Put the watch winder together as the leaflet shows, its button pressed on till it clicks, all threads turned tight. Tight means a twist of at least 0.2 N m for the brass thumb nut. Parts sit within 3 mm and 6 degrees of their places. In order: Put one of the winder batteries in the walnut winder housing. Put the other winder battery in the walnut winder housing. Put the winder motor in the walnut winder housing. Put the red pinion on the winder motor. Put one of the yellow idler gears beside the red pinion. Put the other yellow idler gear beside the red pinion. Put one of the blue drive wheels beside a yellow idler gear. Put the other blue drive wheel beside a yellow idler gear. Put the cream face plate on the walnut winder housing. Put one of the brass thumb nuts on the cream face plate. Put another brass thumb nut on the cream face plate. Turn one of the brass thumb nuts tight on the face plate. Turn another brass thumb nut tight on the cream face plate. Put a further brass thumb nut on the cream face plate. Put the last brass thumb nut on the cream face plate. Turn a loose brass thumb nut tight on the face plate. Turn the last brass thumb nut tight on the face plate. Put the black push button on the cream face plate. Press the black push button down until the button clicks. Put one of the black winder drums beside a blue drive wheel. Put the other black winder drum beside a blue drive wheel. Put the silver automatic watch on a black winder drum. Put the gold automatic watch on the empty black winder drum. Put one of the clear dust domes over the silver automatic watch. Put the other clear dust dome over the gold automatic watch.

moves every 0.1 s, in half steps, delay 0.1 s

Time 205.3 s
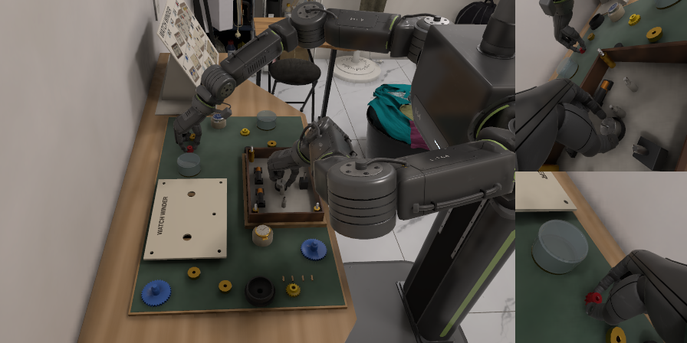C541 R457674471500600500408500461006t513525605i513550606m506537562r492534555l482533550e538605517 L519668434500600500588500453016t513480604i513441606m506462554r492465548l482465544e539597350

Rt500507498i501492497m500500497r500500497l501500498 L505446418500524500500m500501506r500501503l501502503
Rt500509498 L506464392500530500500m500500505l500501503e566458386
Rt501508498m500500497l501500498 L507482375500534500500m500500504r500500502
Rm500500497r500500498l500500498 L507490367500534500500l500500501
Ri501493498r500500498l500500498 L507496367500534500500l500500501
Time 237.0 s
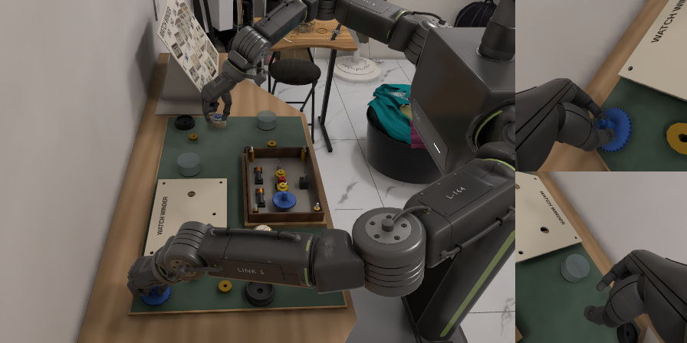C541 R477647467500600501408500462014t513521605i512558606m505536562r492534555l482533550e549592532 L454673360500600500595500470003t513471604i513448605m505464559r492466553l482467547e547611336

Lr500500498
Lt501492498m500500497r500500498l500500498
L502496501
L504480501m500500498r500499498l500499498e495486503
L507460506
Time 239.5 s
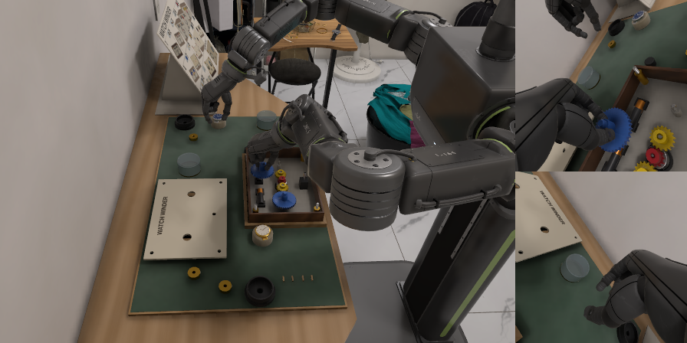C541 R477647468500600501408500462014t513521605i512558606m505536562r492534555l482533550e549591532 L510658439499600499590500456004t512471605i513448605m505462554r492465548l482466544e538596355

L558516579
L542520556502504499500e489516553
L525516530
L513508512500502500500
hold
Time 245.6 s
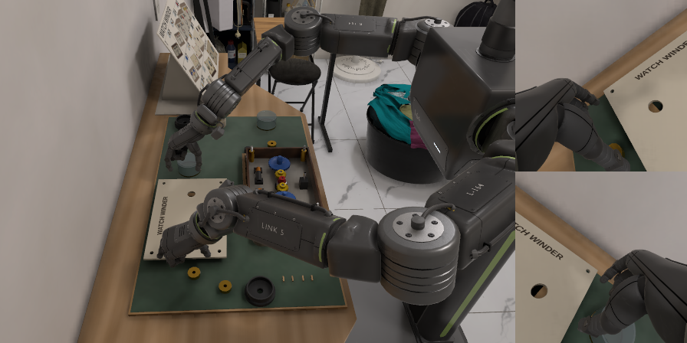C541 R458665439501599487400500496036t513506605i512573606m505536562r492534555l482533550e532602500 L466665374499599514600500504056t513507604i513414605m505463562r492466555l483467550e551602328

hold
hold
R503498503 L503498505
hold
hold
R501498502
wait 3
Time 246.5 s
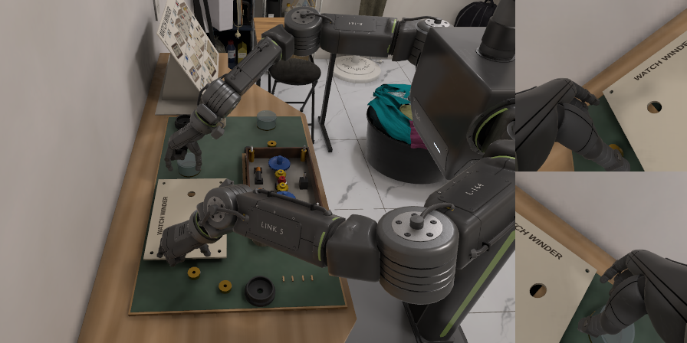C541 R458665439501599487400500496036t513506605i512573606m505536562r492534555l482533550e532602501 L466665375499599514600500504056t513507604i513414605m505463562r492466555l483467550e551602329

R504508501 L501508502
R504518501 L503518503
R504532501 L503532503
R502538501 L501540502
R502536501 L501536502
R502528501 L501528502
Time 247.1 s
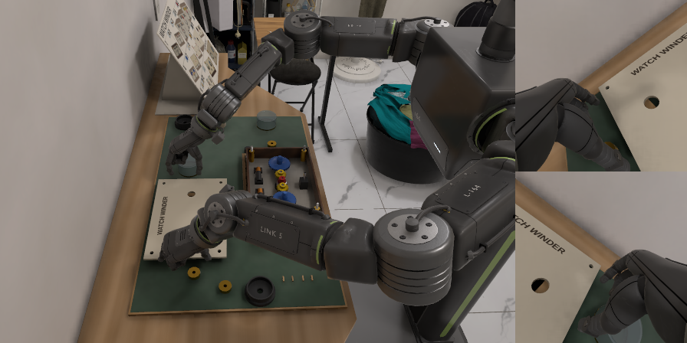C541 R458670440501599487400500496036t513506605i512573606m505536562r492534555l482533550e532606500 L466670375499599514600500504056t513507604i513414605m505463562r492466555l483467550e550605330

L503514503
R505506497 L503506505
R504502493 L504502509
R503500488 L502500515
R502500486 L501498517
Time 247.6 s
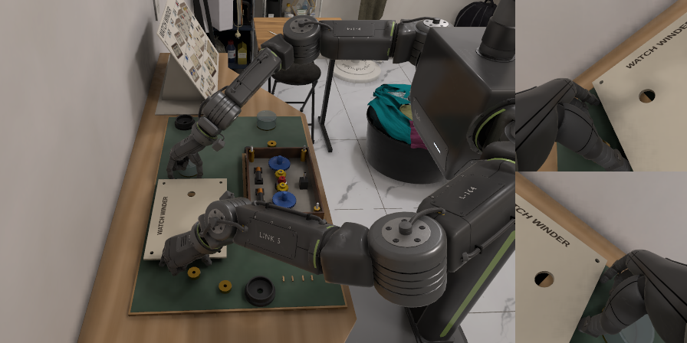C541 R458673439501599487400500496036t513506605i512573606m505536562r492534555l482533550e532607499 L466673376499599514600500504056t513507604i513414605m505463562r492466555l483467550e550606331

R502498486 L502498515
L502498513
Rt503499500i502500500
Rt504499500 L502498509t504499501i503500501
Rt506499500 Lt505499501i504500501
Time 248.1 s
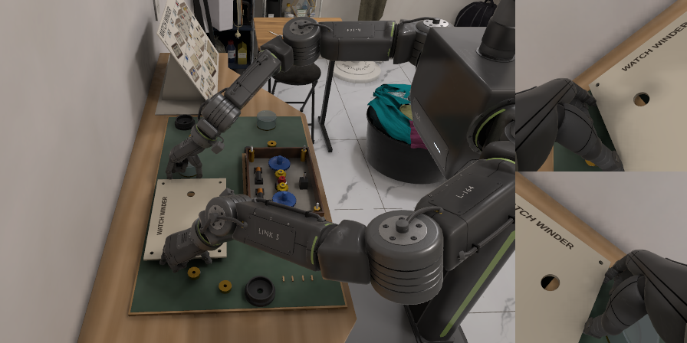C541 R458673437501599487400500496036t509506604i511573605m505536562r492534555l482533550e531608497 L466673377499599513600500505056t509507604i510414605m505463562r492466555l483467550e549606331

Ri503500500 Lt507499501i505500501
Rt507499500
R504492493i504500500 L502492509t508499501i506500501
R506482493t508498500 L504482509t508499501
R504468493t508498501 L504468509t509499501i506500501
R507452492t509498501i504499501e498474499 L504452509t509499501
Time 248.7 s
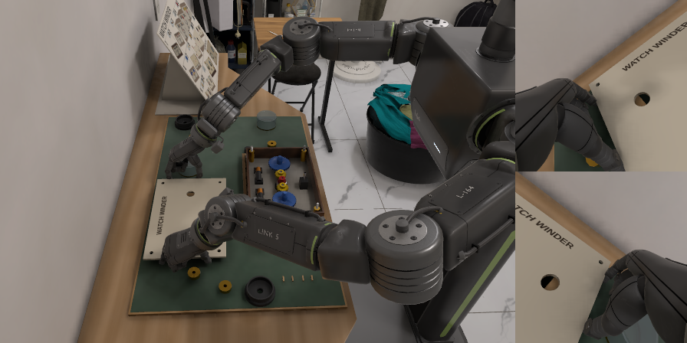C541 R458672438501599487400500496036t510506604i512574605m505536562r492534555l482533550e531607498 L466672377499599513600500505056t510507604i511414605m505463562r492466555l483467550e550605331

R512440495e497466503 L507440512t509499501i506500501
R521430500t510498500 L516432517t510499501
R537440509 L534440526i506501501
R556456516t504502500i501496500 L553456538i506500501e513476485
R572476525t503509500i501490500m500500498r500500498l500500499 L570476545t511498501i507500501e513482485
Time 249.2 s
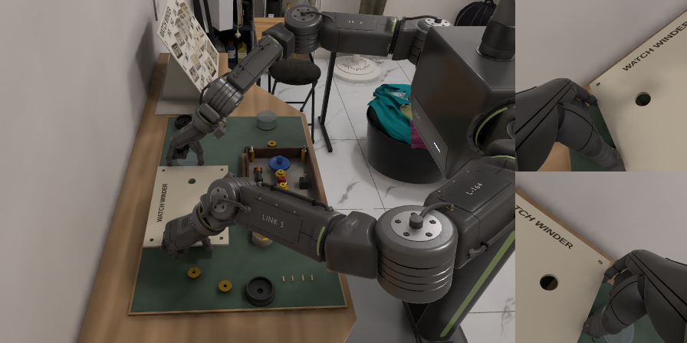C541 R461661439500599487400500496037t511506604i512573605m505536562r492534555l482533550e533599504 L469661378499599513600500505056t511507604i512415605m505463562r492466555l483467550e552600328

R581488530t503513499i502486499m500500497l501500498 L577488549
R582494532t504509500i502491500r500500497 L579494550t511498501
R584496533t505504500i503495500m500500497l501501498 L579494550
R585496531t504499501i502498501m500500497r500500498l500500498e530488556 L579496550
R585496531499498498500t504498501i502499501r500500498l500500498 L581496550e506498493
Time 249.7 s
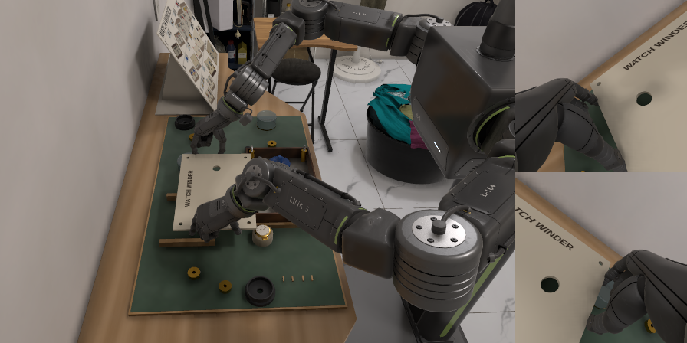C541 R477659447500599487400500497029t508512604i511570605m505536558r492534553l482533547e539597519 L484659386499599513600501505056t512508604i513415605m505463562r492466555l483467550e556599323

R585496531t504497500i502499500r500501498l500501499 L581496550i505499500e500498500
R585498531t505497500m500500501r500501500l500501500 L581496550e497498503
R585498531t505496500i502499500m500500502l500500501 L581498550e498504501
R585498531r500500502l500499502 L581498550t511497500i504499500e492506506
R585498531m500500502 L579496550e491504510
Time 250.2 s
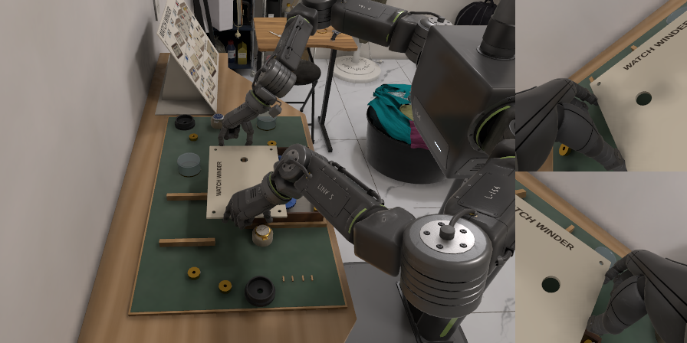C541 R493659455500599487400500497031t507511604i510573605m505536558r492535552l482534547e547596530 L501659395499599513600501505056t512507604i513415605m505463562r492466555l483467550e557599323

R583496530t505496501 L579496550e486504513
R579498529r500500501 L574498546e483504516
R572500525m500500501l501500501 L567500542t512498501e482500518
R560506517t505496500i502499500r500500501 L555506534e479494521
R545510511m500500501e520514518 L540510528t513498501e484490518
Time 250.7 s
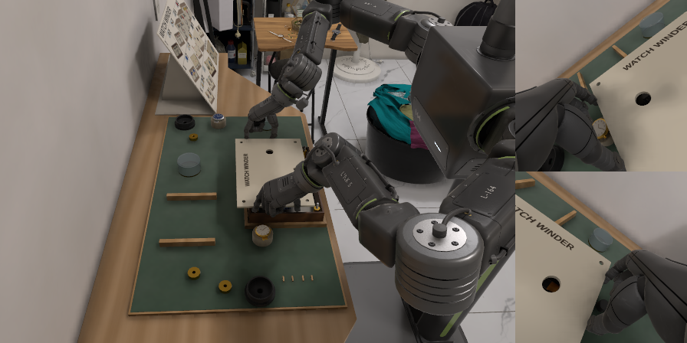C541 R508659463500599487400500498031t507511604i510573605m505536560r492534553l482533548e556597540 L516659402499599513600501505056t511507604i512415605m505463562r492466555l483467550e554600325

R530510504 L527510520e484492518
R518508497 Le488492511
R510502493500498500500
L502498507502502501500t513497500
L502500507i505500500
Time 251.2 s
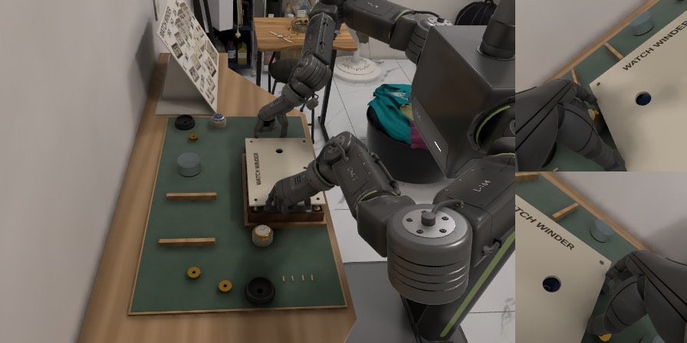C541 R512661465501599487400500498032t507511604i510574605m505536561r492534554l483533549e558598541 L520661405499599513600500505056t512507604i512415605m505463562r492466555l483467550e553598326

Li505501500
Lt513497500i505501500
L502496509500502500500i506502501
R505500489 L500496506t513496500i506503501
R506502487498498499500 L501498504499502498500i506504502e494486507
R506506487 L501502502i505505502e492480512
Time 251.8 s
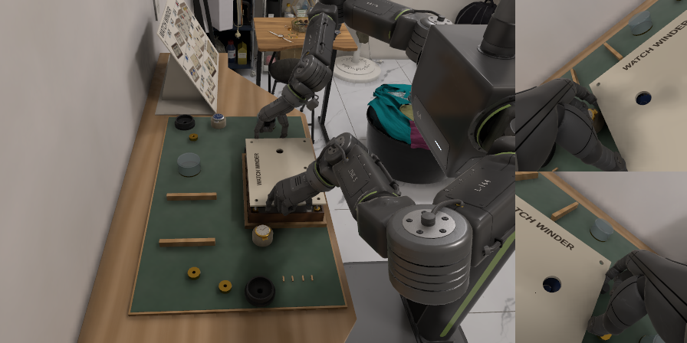C541 R512661465501599487400501498032t507511604i510574605m505536561r492534554l483533549e558598541 L520662404499599513600500504055t513507603i513417605m505463562r492466555l483467550e553598326

R506508487 L503504505t512497500i505506502e490480512
R505508489 L502506507i505507502
R507510490 L502508507t511497500
R507512490 L502512507i505506501
R505510491 L502512507
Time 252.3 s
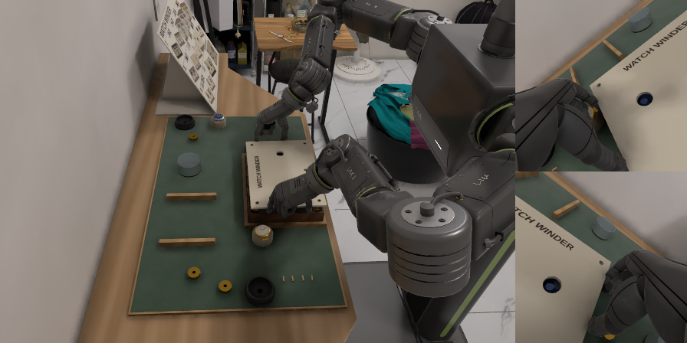C541 R513664464501599487400501498032t506511604i510574605m505536561r492534554l483533549e557599541 L520663404500599512600499504053t514507604i513420606m505463562r492466555l483467550e552596327

R505508491 Lt510497500
R500498500500500500500 L500498500500500500500i505505501
hold
R501496498 Lt508498500i504506501
L503498503i503505501
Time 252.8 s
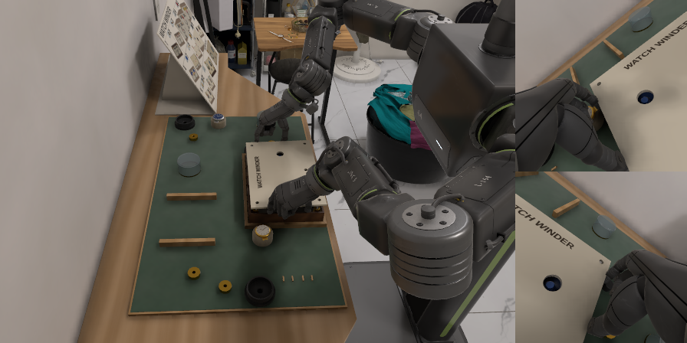C541 R513664465501599487400501499033t507509604i510573605m505536561r492534554l483533549e558599541 L520663403500599513600500504050t517506604i515422606m505463562r492466555l483467550e553596327

Li502505501
Lt505498500i502505501
hold
Lt504498501i501505501
Lt503498501
hold
Lt502497500i500504500
hold
Lt501498500i500503500
Li501502501
hold
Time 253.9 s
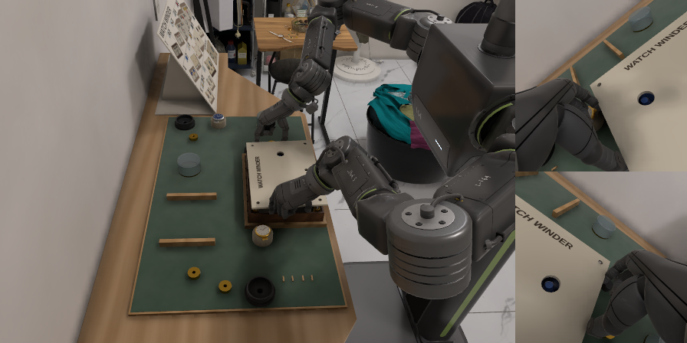C541 R513664465501599487400501498034t507508604i511572605m505536561r492534554l483533549e558599541 L520663404500599513600500504049t514505604i513425607m505463562r492466555l483467550e553596327

Lt502498501
Li501502500
Lt501498500
Lt501498500i501500500
Li502500500
Rt505498501 Li502500500
R503496497 L502498501i502500500
R503494497 L502494501
R503490497 L501492502
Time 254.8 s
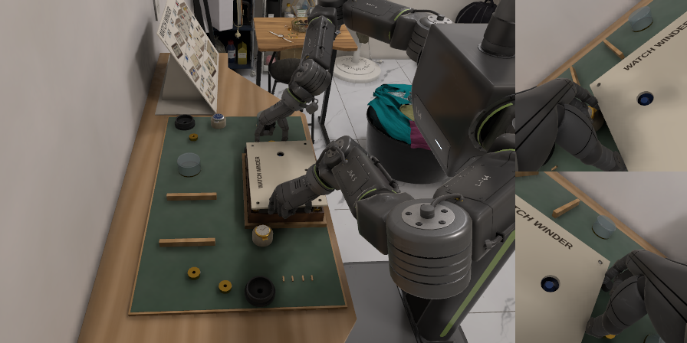C541 R513664465501599487400501498034t508508604i511572605m505536561r492534554l483533549e558599541 L520663404500599513600500504048t513504604i513423606m505463562r492466555l483467550e553596327

R503488497 L501488502
R503488497 L501488502
R503490497
Li503501501
hold
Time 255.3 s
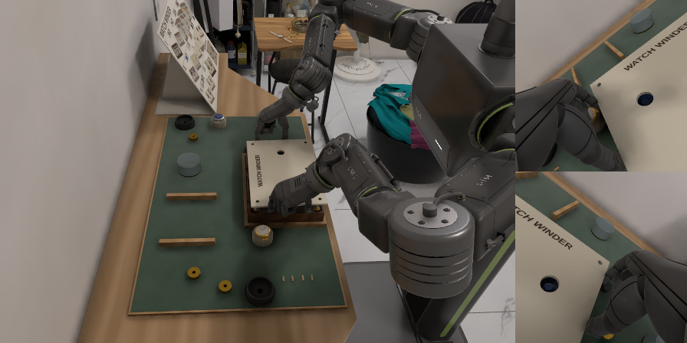C541 R513662465501599487400501498035t508507604i511572605m505536561r492534554l483533549e558598541 L520662404500599512600500504048t513504604i513423606m505463562r492466555l483467550e553595327

Lt503500500
hold
hold
Li502500500
Lt503499500
Li502499500
Li502499500
Li502499500
hold
Li502499500
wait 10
R503498497501500502500 L499500502501502502500
R501498496501502504500 L498502501
R501502496 L498506501501502504500
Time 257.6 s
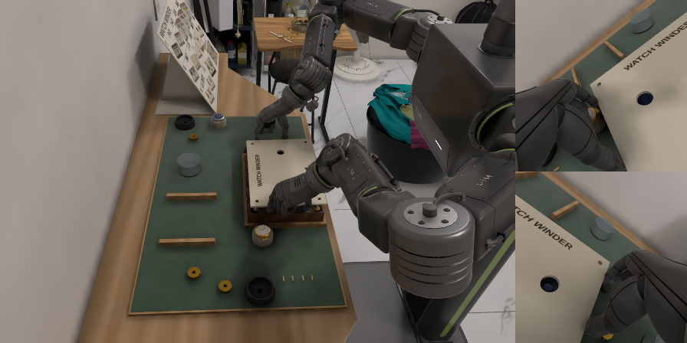C541 R513662465501599487400500499035t508507604i511572605m505536561r492534554l483533549e558598541 L519662404499599513600500504049t513503604i513421606m505463562r492466555l483467550e553596327

R502504494 L499508502501502502500
R503508497 L501508502
R503508497 L501508502
R503510497 L501510502
R503508497 L501510502
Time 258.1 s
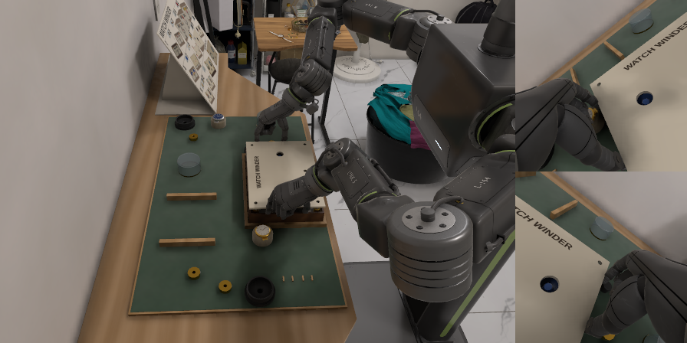C541 R512664465499599487400499500035t508507604i511572605m505536561r492534554l483533549e557600541 L519664403498599513600501503049t513503604i513421606m505463562r492466555l483467550e553597326

R503506497
hold
hold
hold
Li502500500
hold
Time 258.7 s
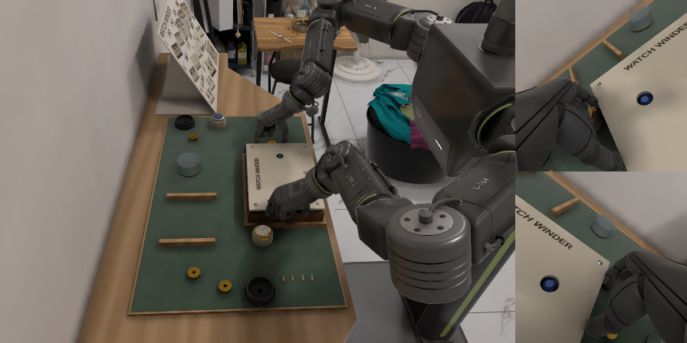C541 R512665465499599487400499499035t508507604i511572605m505536561r492534554l483533549e557600541 L519665404498599513600502503049t513503604i513420606m505463562r492466555l483467550e553598327

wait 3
Li502501500
hold
hold
Li502502501
Li502503501
hold
Li502504501
hold
hold
Li502504501
hold
L504500501
R502498499 L504502499
R502500501 L504504495
R501504504 L504508493
R501506504 L502510492i501503500
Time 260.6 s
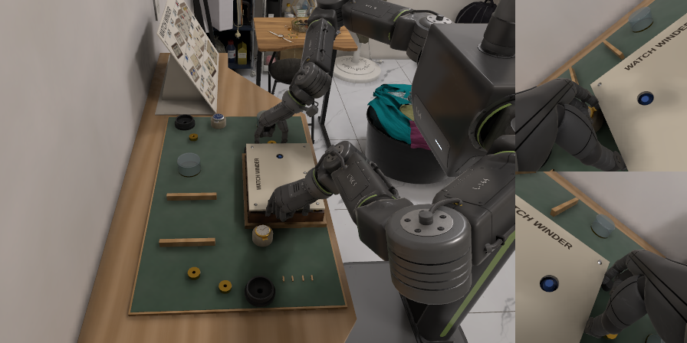C541 R512666465499599487400499499035t509507605i512572605m505536561r492534554l483533549e558600541 L519665403498599513600502503048t514503604i514422607m505463562r492466555l483467550e553599326

R502508507 L502508494t502500500
R502508507t502499500i500501500m500500502r500500501l500500501 L502508494i500499500
R501506511t502499500 L503506488t499502501i499493499
R501502513l500500501 L503502484t497503501i498492499
R501490517 L504490480t497503500i498493498e513488485
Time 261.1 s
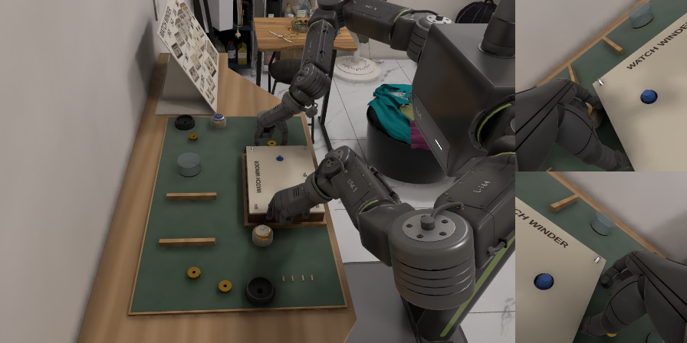C541 R512667467499599487400499499036t513506605i512573605m505536562r492534555l482533549e559601542 L519667401498599514600501503051t515505604i514420606m505463562r492466555l483467550e555599324

R503476518e510490507 L503474482i499496499e515478485
R501460517e516480515 L503460484e514468487
R502452513e515478513 L503452488e517472484
R502458509 L502458492e511474491
Le505486497
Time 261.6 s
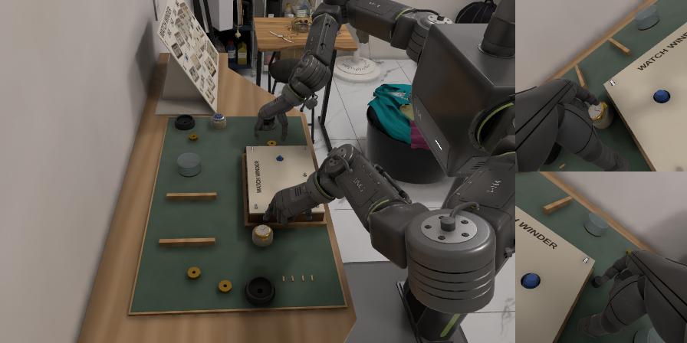C541 R512661470499599487400499499036t513506605i512573605m505536563r492534555l482533550e563597545 L519661398498599514600501503056t513507604i513414605m505463562r492466555l483467550e558594321

hold
hold
hold
R502498499
hold
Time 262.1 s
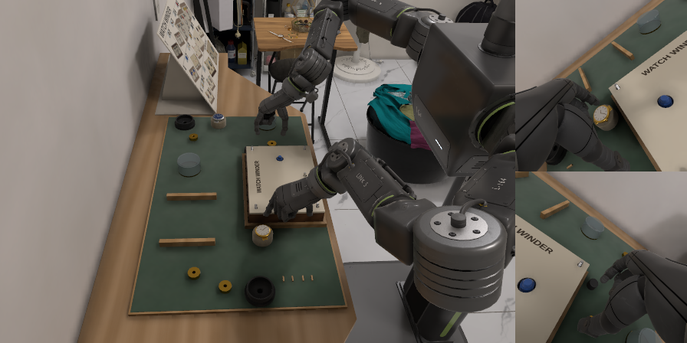C541 R512659470499599487400499499036t513506605i512573605m505536563r492534555l482533550e563597545 L519659398498599513600501503056t513507604i513414605m505463562r492466555l483467550e558593321

hold
R501498498 L501498498
hold
hold
L502500499
L502500499
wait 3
Lt500501500i502499500m499500507
Lt500502500i504498500m499493525
Lt500503499i506497499m499469539
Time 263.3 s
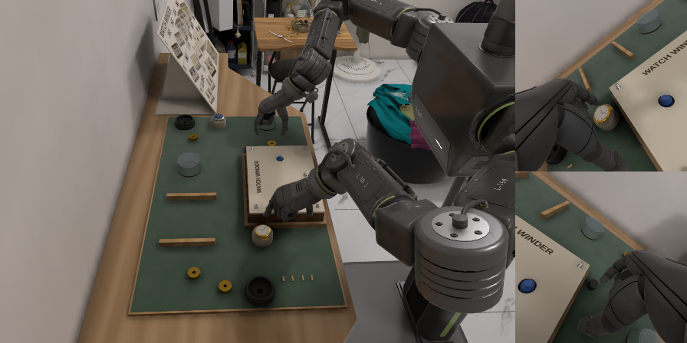C541 R512659470499599487400499499036t513506605i512573605m505536563r492534555l482533550e563597545 L519659398498599513600501503056t513507604i513414605m505464564r492466555l483467550e558593321

Li505497499m501449534
Lm501460518
Lt500501500i502497499m501476503
Lm500490499
hold
